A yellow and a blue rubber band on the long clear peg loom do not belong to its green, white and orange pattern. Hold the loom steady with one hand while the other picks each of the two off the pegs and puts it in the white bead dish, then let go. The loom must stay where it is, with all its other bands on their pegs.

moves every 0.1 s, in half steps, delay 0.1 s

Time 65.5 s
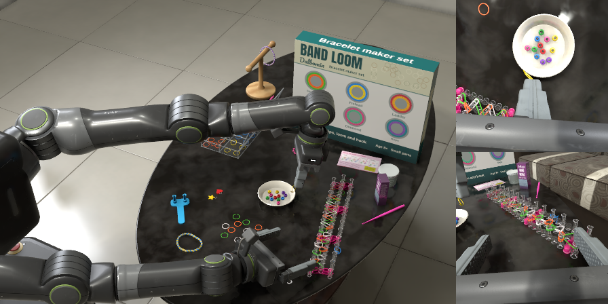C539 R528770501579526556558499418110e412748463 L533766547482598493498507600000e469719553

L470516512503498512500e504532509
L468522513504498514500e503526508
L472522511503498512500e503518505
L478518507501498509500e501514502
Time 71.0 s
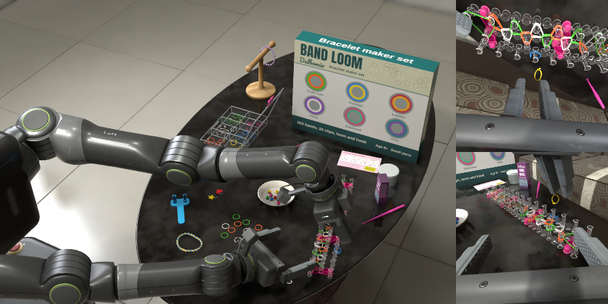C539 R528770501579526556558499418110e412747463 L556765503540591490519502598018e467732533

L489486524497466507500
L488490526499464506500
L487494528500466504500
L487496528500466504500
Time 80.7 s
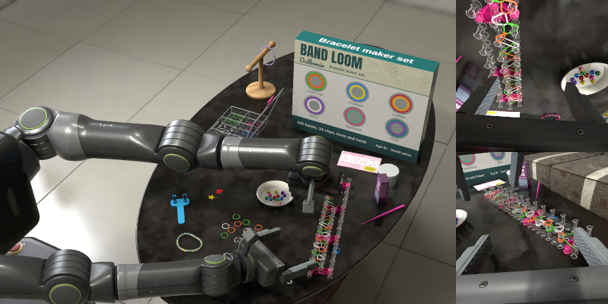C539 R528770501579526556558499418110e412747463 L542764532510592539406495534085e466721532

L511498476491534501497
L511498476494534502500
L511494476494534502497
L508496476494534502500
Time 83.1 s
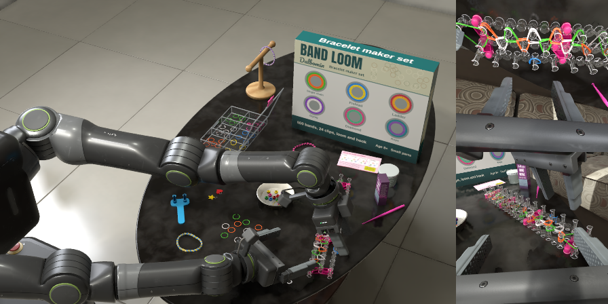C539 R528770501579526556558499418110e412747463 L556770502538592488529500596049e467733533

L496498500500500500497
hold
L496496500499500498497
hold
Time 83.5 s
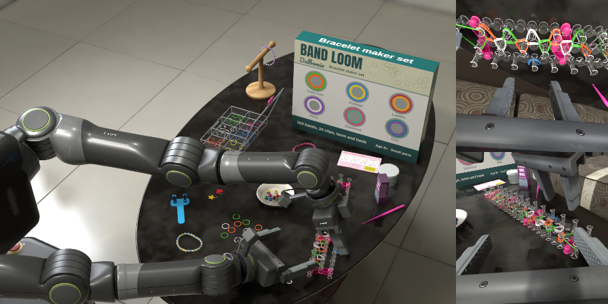C539 R528770501579526556558499418110e412747463 L556770502539591488529500596043e467733533

L495498503500500500497
hold
L496498500500500500497
hold
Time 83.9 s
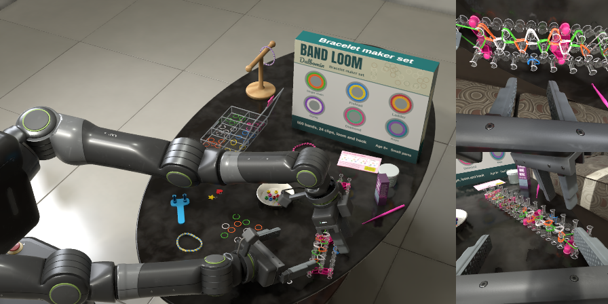C539 R528770501579526556558499418110e412747463 L556770502539591488529500596037e467734533

L494498499500500500497
hold
L496498500500500500497
hold
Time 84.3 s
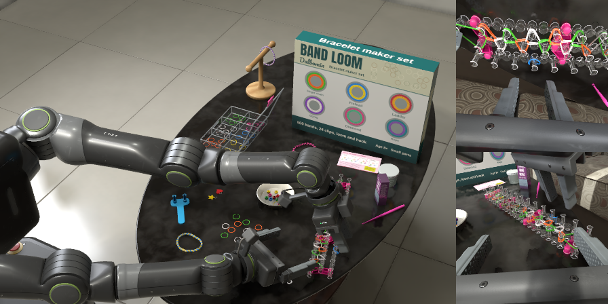C539 R528770501579526556558499418110e412747463 L556770502539591488529501596031e467733533

L494496502502500499497
hold
L496498500500500500497
hold
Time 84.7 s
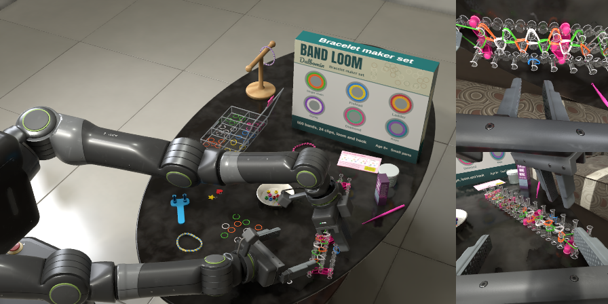C539 R528770501579526556558499418110e412747463 L556770502539591488529500596025e467734533

L496500500500498500497
L494508502501496502500
L492514503500496504497
L492518503500498504500
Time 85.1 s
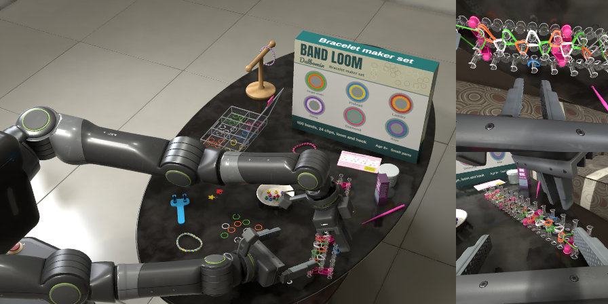C539 R528770501579526556558499418110e412747463 L556772502538592489527500596019e467733533

L492518503
L489514502501500502500
L491512504
L492506503501500502500
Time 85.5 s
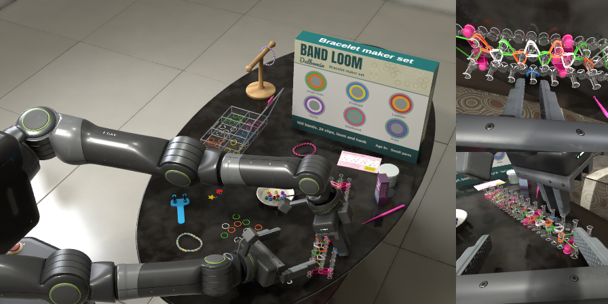C539 R528770501579526556558499418110e412747463 L555775503536593490527500596019e466732532

L491502501
hold
hold
L494498502
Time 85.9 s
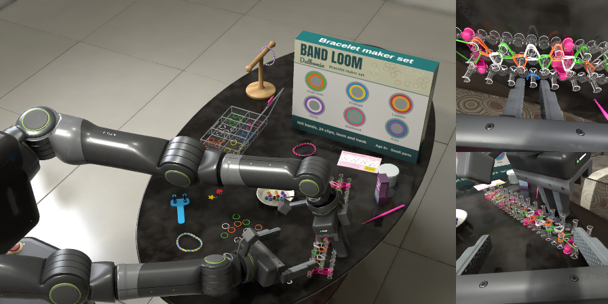C539 R528770501579526556558499418110e412747463 L555776503535593490527500596019e466732532

hold
hold
L492498503
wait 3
L494498502500500500497
L491498501500500500496
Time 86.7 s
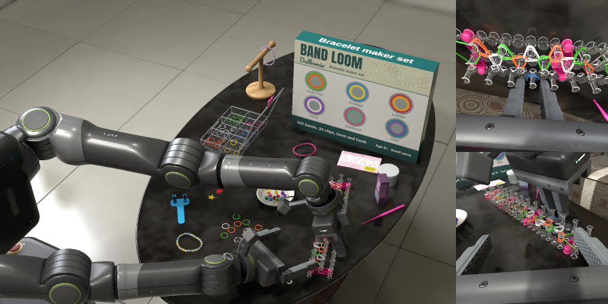C539 R528770501579526556558499418110e412747463 L555776503535593490527500596019e466733532

hold
hold
hold
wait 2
L494498502499500498503
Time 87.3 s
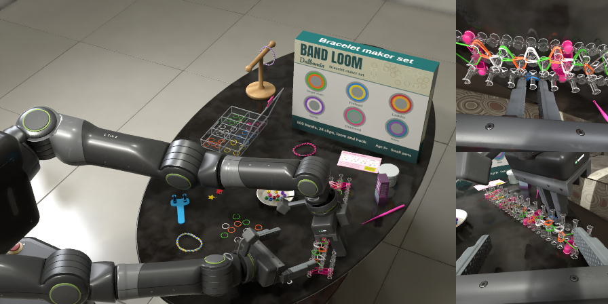C539 R528770501579526556558499418110e412747463 L554776503535593490527500596015e466735533

hold
L497498502
L497494499
L496492500
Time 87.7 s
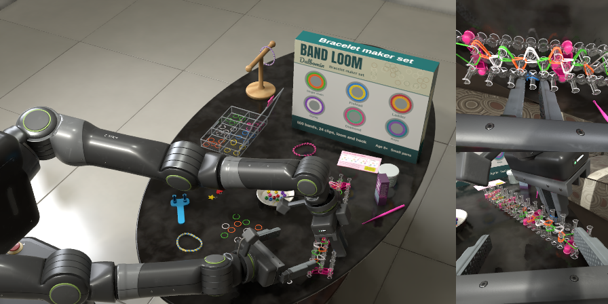C539 R528770501579526556558499418110e412747463 L554776503535593490527500596018e466735533

L494488502
L494486502
L491486501
L491490501
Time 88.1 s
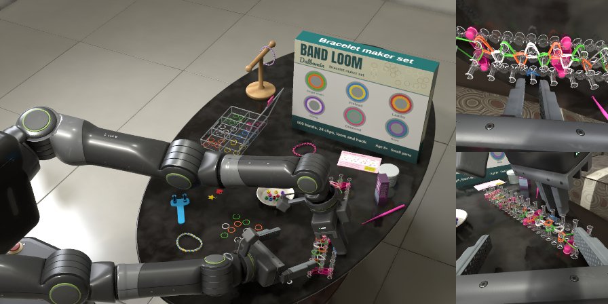C539 R528770501579526556558499418110e412747463 L554774503535593490527500596018e467735533

hold
L496496500
hold
hold
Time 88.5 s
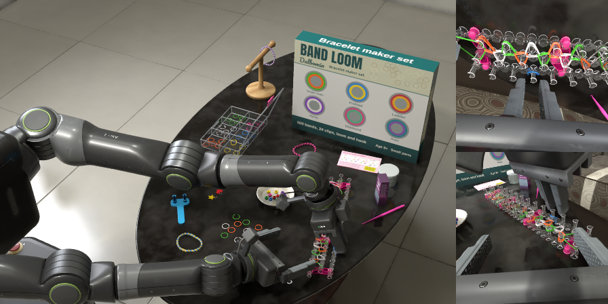C539 R528770501579526556558499418110e412747463 L554773503535593490527500596018e467736533

hold
hold
hold
L497498499
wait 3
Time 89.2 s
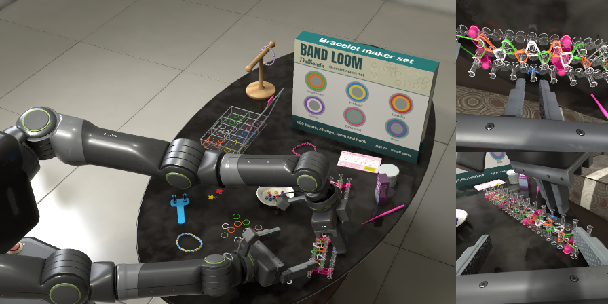C539 R528770501579526556558499418110e412747463 L554773503535593490527500596018e467734533

L489498502
L485498503
L486500504
L488502503
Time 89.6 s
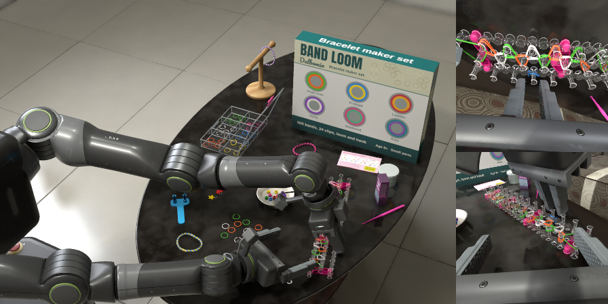C539 R528770501579526556558499418110e412747463 L553773503535593490527500596018e467738534

L489502502
L492504503
L496502500
L496502500
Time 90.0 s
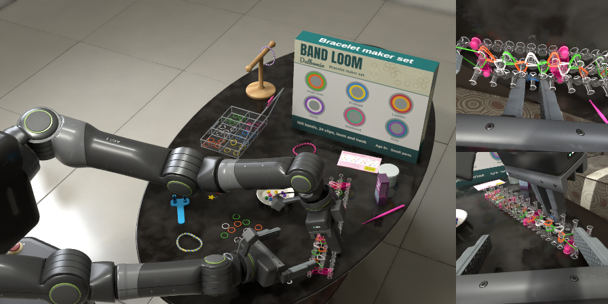C539 R528770501579526556558499418110e412747463 L551775504535593490527500596018e466743536

hold
hold
hold
L500498500
L500500500
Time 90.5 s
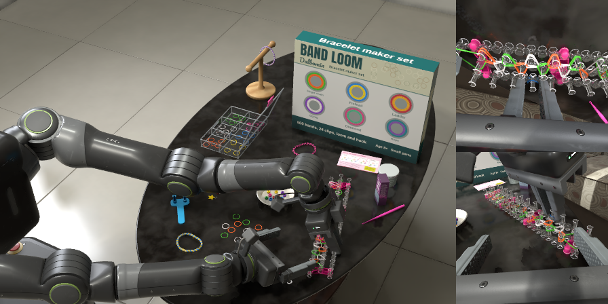C539 R528770501579526556558499418110e412747463 L551775504535593490527500596018e466743536

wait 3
L497498502500500500497
hold
hold
L497500499500500500496
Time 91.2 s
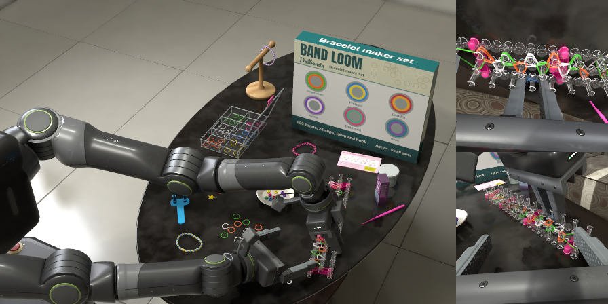C539 R528770501579526556558499418110e412747463 L552775504535593490527500596017e466742535

hold
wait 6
L496498500500500500497
L496498500500500500496
L497500499500500500509
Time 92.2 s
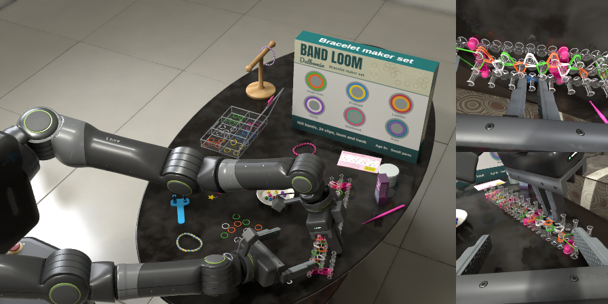C539 R528770501579526556558499418110e412747463 L552775504535593490527500596014e466742535

hold
hold
hold
hold
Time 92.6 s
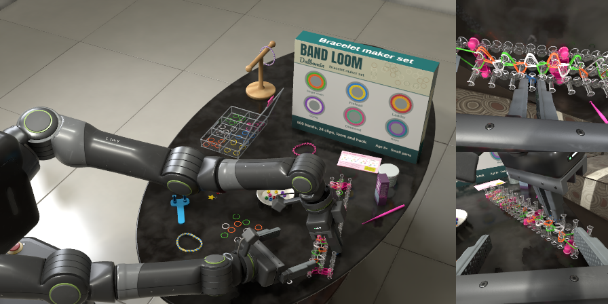C539 R528770501579526556558499418110e412747463 L552775504535593490527500596010e466742535

L497498502500500500497
hold
hold
L498498501500500500496
hold
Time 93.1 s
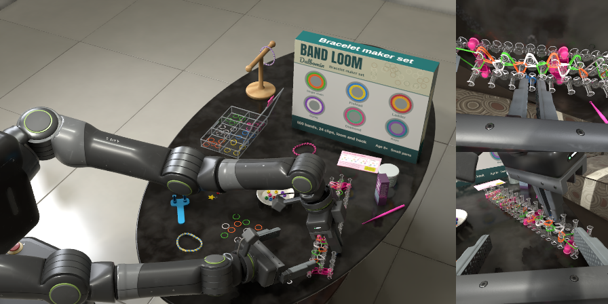C539 R528770501579526556558499418110e412747463 L552775504535593490527500596008e466742535

L497498499502500499503
hold
hold
L496498500
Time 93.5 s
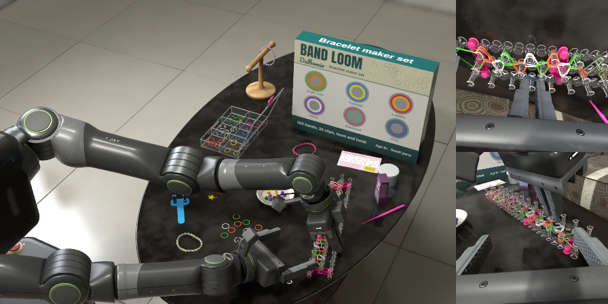C539 R528770501579526556558499418110e412747463 L552775504535593491527500596008e466741535

L496496500
L496494500
hold
L496494500
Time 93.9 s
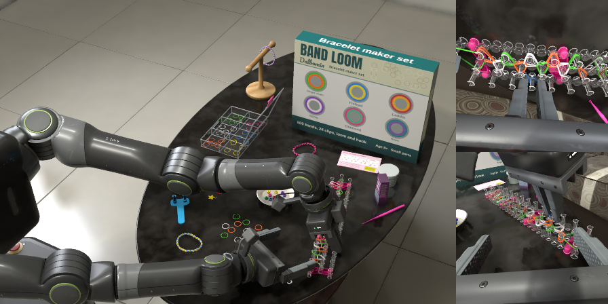C539 R528770501579526556558499418110e412747463 L552775504535593490527500596011e466742535

hold
hold
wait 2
L496496500
L496494500
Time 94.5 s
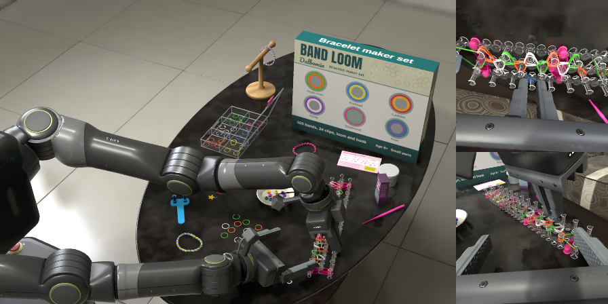C539 R528770501579526556558499418110e412747463 L551774504535593490527500596011e466742535

L497494502
L497494502
L496494500
L497494499
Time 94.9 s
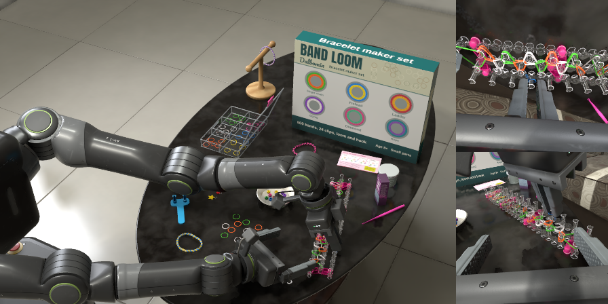C539 R528770501579526556558499418110e412747463 L551774504535593490527500596011e466742535

L497494499
L496494500
hold
hold
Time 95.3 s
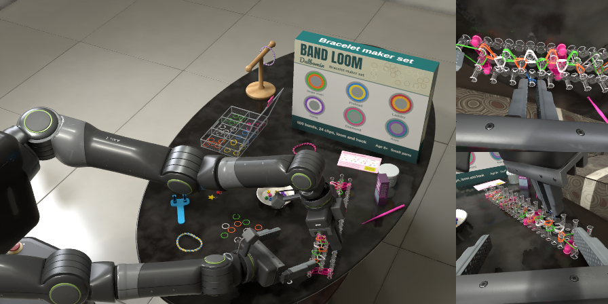C539 R528770501579526556558499418110e412747463 L551773504535593490527500596011e466741535

hold
L496496500
L496494500
hold
L497494499
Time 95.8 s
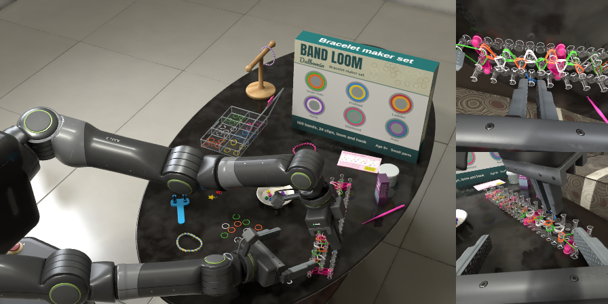C539 R528770501579526556558499418110e412747463 L551772504535593490527500596011e467741535

hold
L496494500
L497494502
hold
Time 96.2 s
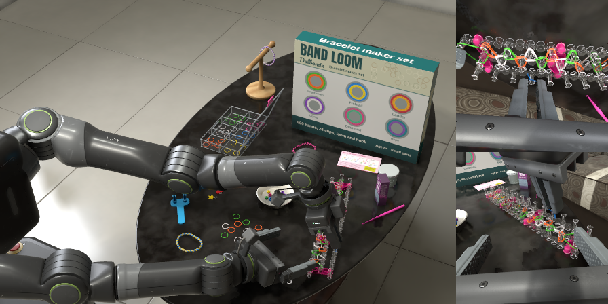C539 R528770501579526556558499418110e412747463 L551772504535593490527500596011e467741535

L497496499
hold
hold
hold
L496498500500500500497
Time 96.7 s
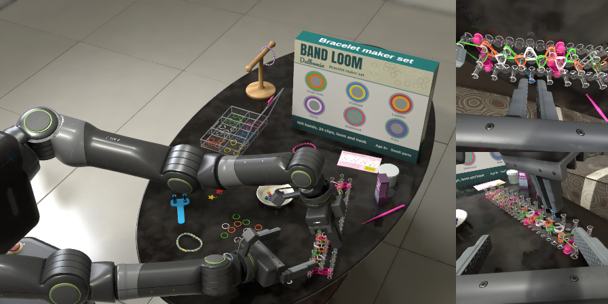C539 R528770501579526556558499418110e412747463 L551771504535593490527500596011e467740535

L496498500500500500509
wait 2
L498498501499500498497
hold
L497498499500500500497
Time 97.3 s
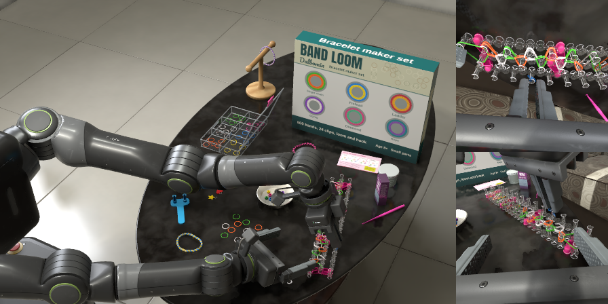C539 R528770501579526556558499418110e412747463 L551771504535593490527500596010e467741536

hold
hold
L496498500500500500505
hold
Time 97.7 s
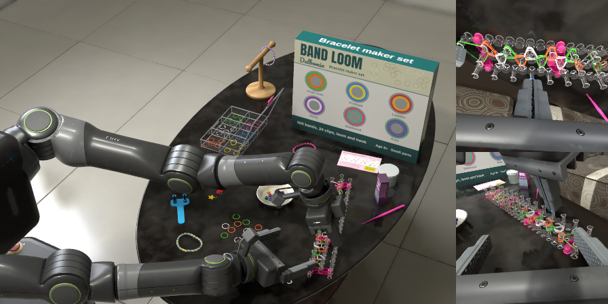C539 R528770501579526556558499418110e412747463 L551771504535593490527500596004e467741535

hold
L498496501
L500496500
hold
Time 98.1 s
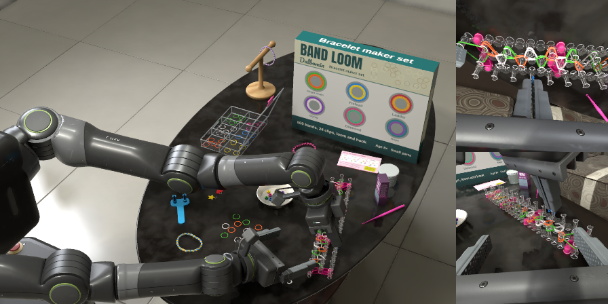C539 R528770501579526556558499418110e412747463 L551771504535593490527500596002e467740535

L497498499
L499496498
L500496500
L500496500
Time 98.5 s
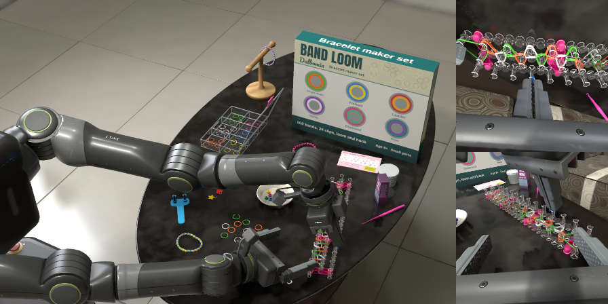C539 R528770501579526556558499418110e412747463 L552771504535593490527500596002e467739535

hold
L497496499
hold
hold
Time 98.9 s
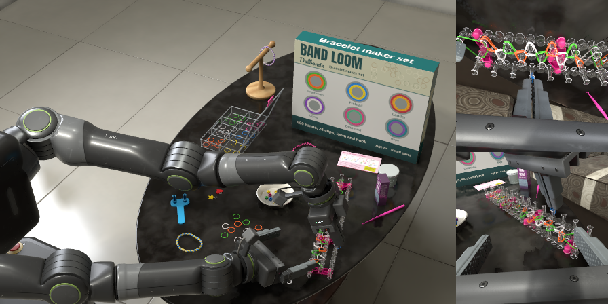C539 R528770501579526556558499418110e412747463 L553771504535593490527500596002e467737534

hold
L496496500
L497494499
L497492499
L497492499
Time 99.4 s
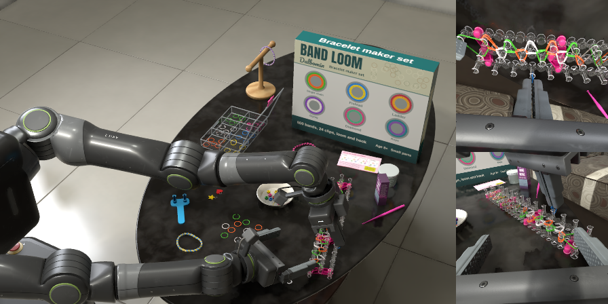C539 R528770501579526556558499418110e412747463 L553770504535593490527500596002e467737534

L498490501
L498488501
L497488499
L497486499
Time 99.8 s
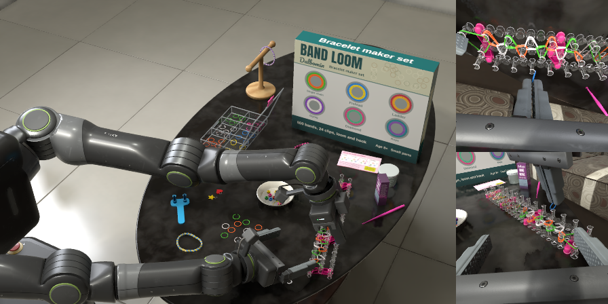C539 R528770501579526556558499418110e412747463 L553768503535593490527500596002e467734534

L496486500
L496486500
L496490500
L496492500
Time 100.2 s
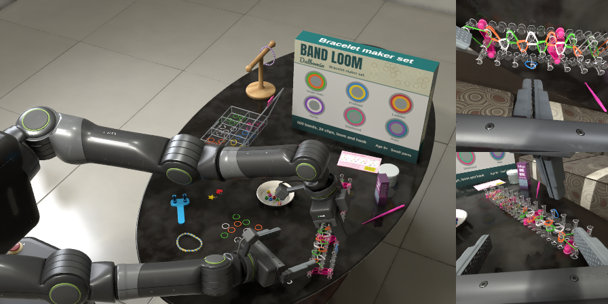C539 R528770501579526556558499418110e412747463 L553766503535593490527500596002e467732533

L496494500
hold
hold
hold
L493500500500510500507
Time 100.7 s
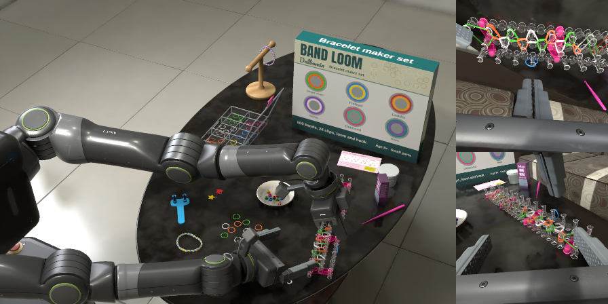C539 R528770501579526556558499418110e412747463 L553765503535593490527500596002e467730533

L493500500502520499500
L494502499502528499500
L493502497502532499500
L492502498502534499500
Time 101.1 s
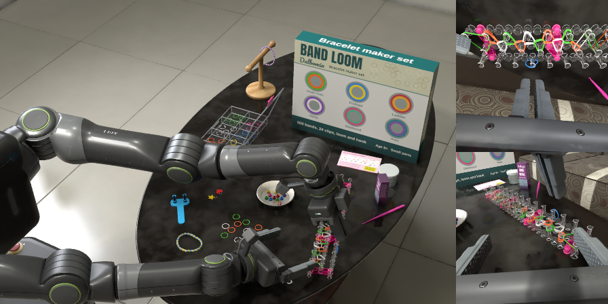C539 R528770501579526556558499418110e412747463 L553766503534593486540499592008e467731534

L492502498502536499500
L492502498501536497500
L492500498501534494500
L492502498501534494500
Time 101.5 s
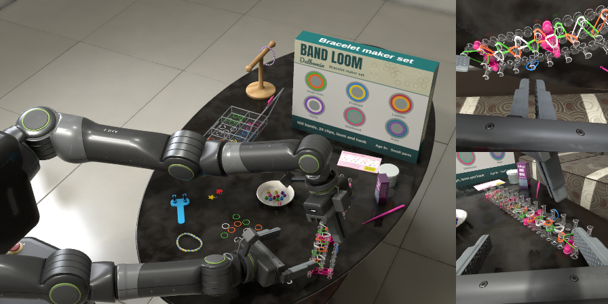C539 R528770501579526556558499418110e412747463 L552766502530593478563498578008e468731536

L493500497500536496500
L493500497498536494500
L492500498500534493500
L493502500500534493500
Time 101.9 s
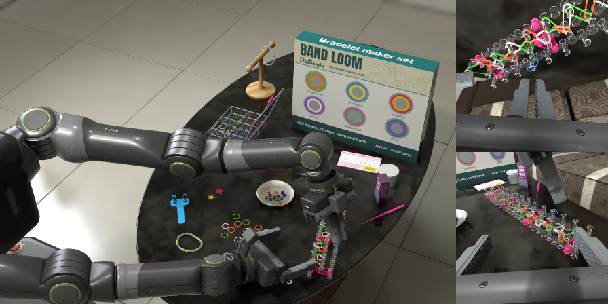C539 R528770501579526556558499418110e412747463 L552767502527592470582495558008e468732538

L492498498499534491500
L492498498498534489500
L492502498498534489500
L493502500498532489500
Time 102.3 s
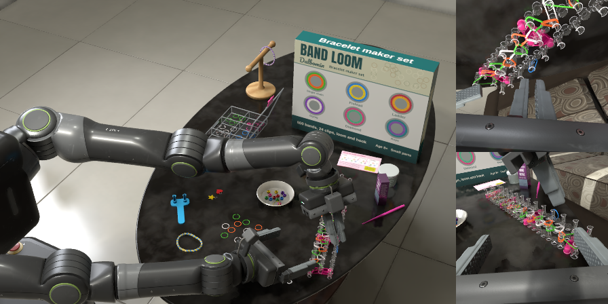C539 R528770501579526556558499418110e412747463 L551767501524590463593489534008e468733540

L493500500498532489500
L492498498497532488500
L492500498497532488500
L493502500497532488500
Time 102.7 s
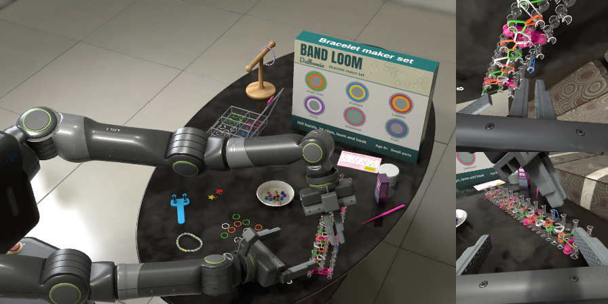C539 R528770501579526556558499418110e412747463 L551768501522587456598481510008e469734543

L493500500497532485500
L493500500497524488500
L494500499497516492500
L496498500500508496500
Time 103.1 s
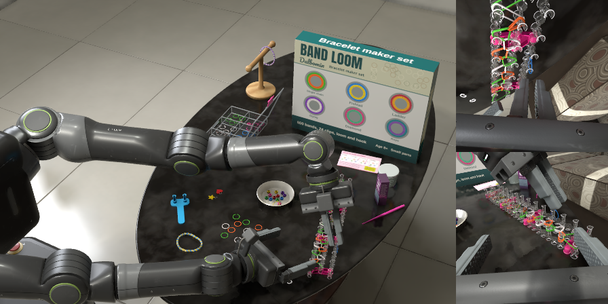C539 R528770501579526556558499418110e412747463 L550769501519584449595471488008e469735545

hold
hold
hold
L494502499
L493506497
